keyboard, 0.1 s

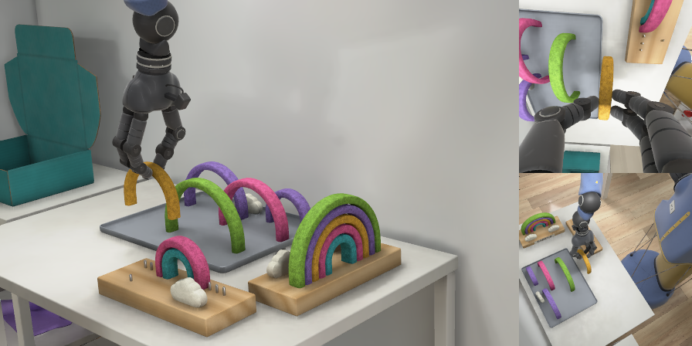R -221 401 1509, -15 98 15, -70 1 -71, 18, tips 0 -22 176, 15 19 178, -15 19 178. Camera 1389, -2 27 96, 100 6 0

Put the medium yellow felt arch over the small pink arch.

> d8 r8 s21 x15
